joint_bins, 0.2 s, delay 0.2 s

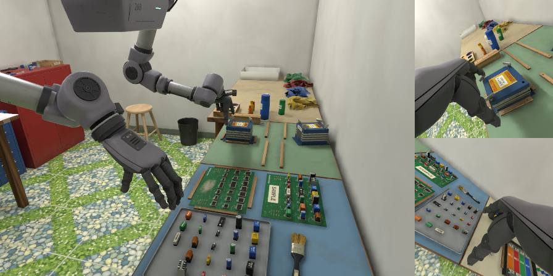R joints -66 53 136 -17 -39 66, 219 -351 1000, 0 0 -100, 100 0 0, 96, tips 15 -12 123, 26 105 124, 5 106 125, -16 106 122, -40 102 103. L joints -32 4 109 -42 -75 105, 232 411 901, 14 11 -98, 0 -99 -11, 71, tips 15 12 123, 26 -105 125, 5 -44 75, -11 -40 66, -27 -38 59. Torso joints 618. Base. Camera 456 -765 1316, -25 88 -40, 97 26 -2

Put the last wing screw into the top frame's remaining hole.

128 128 128 128 128 128 255 128 128 128 128 128 128 128 128 128 128 128 128 128 128 128 125 142 131 140 141 107 122 128 123 123 128 132 128 128 128 128 128 128 128 128 128 128 128 128 128 128
